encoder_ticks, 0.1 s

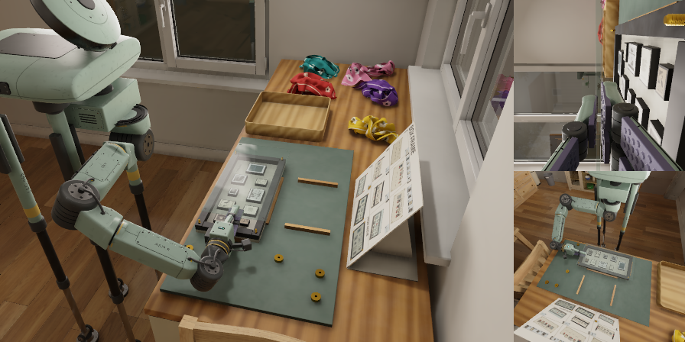R joints 87 100 -118 99 10 83 -29, 595 -102 92, 0 100 -1, 0 -1 -100, 3. Torso joints 618. Base. Camera 909 -988 922, -22 78 -59, 97 26 -2
3037,3188,707,3173,2162,2995,1719,3,618,0,0,2048

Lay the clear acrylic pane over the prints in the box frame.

3059,3184,694,3182,2154,3011,1705,0,618,0,0,2048
